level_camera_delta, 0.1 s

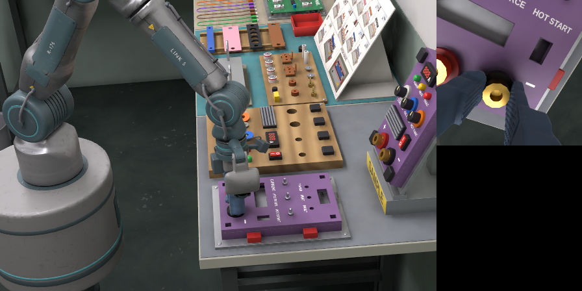R -28 969 1251, 1 100 -9, 18 -9 -98, 27. Base. Camera 1827, -4 54 84, 100 7 0

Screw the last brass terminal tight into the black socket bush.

R499499501500501501510 B500500500
